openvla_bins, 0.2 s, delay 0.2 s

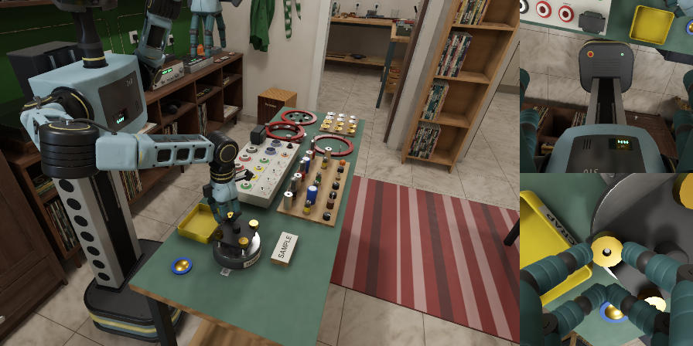R -100 122 842, -3 83 56, 55 48 -69, 18, tips 18 -17 130, 19 18 131, -19 6 128, -19 -6 128. L -134 -337 800, -3 83 56, -19 55 -82, 112, tips 19 66 131, 19 -66 131, -19 -66 131, -19 66 131. Base. Camera 680, 3 -83 -56

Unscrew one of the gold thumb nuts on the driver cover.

128 128 128 128 127 128 7 128 128 128 128 130 128 128 128 129 128 127 129 128 128 128 128 128 128 255 128 128 128 128 128 128 128 128 128 128 128 128 128 128 128
